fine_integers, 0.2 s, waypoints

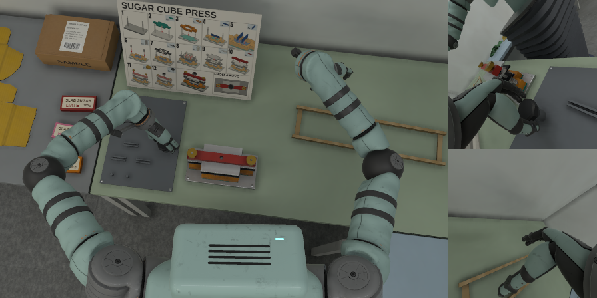R 616 -255 198, 0 0 -100, 44 -90 0, 81, tips 12 -11 103, 20 89 104, 6 90 105. L 452 222 57, 1 0 -100, 45 89 1, 50, tips 12 -8 104, 20 -71 106, 5 -71 106. Base. Camera 83 21 1234, 29 1 -96, 4 -100 0
61569,-25537,19848,30592,7086,0,8060,1247,-1055,10312,1978,8943,10419,553,8954,10523,45216,22246,5681,7290,30504,69,5009,1246,-801,10441,1990,-7055,10560,523,-7083,10571,0,0,0

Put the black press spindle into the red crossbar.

61547,-25546,19862,30587,7084,2,8060,1256,-990,10355,1975,8944,10439,544,8946,10513,45201,22225,5720,7302,30488,79,4313,1246,-1301,10441,1990,-6756,10560,523,-6683,10571,1,1,0
